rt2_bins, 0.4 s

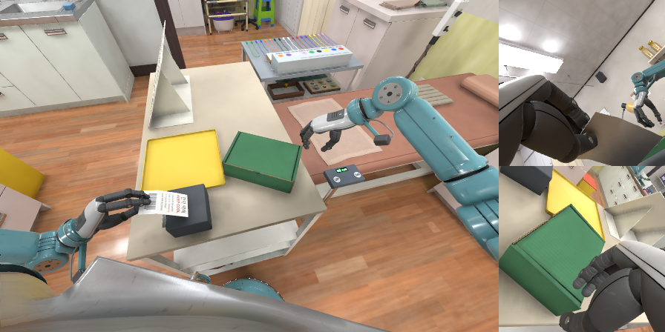R 559 -106 135, 7 0 -100, 12 99 1, 34, tips 15 23 124, 21 71 126, 4 71 125. L 281 304 140, 64 -69 -34, -28 21 -94, 0, tips 16 -39 123, 21 -50 124, 5 -50 125. Base. Head 12 54. Camera 147 15 553, 57 12 -81, 21 -98 0

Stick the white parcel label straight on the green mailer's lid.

0 128 128 128 128 128 128 165 128 128 128 128 128 128 128 128 128 150 104 148 117 121 164 255 128 128 128 128 128 128 128 128 128 128 128 128 128 128
